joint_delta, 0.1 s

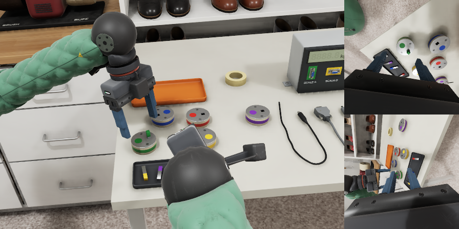R joints 95 -3 -90 98 -104 32 -97, 545 507 141, -1 85 -52, 49 -45 -75, 31. L joints -43 65 69 126 -90 110 -22, 412 668 84, 14 -7 -99, 60 80 3, 78. Torso joints 442. Camera 552 14 585, -8 80 -59, 100 6 -5

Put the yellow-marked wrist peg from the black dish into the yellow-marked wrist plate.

R500500500500499500500500 L500516493507511512444490
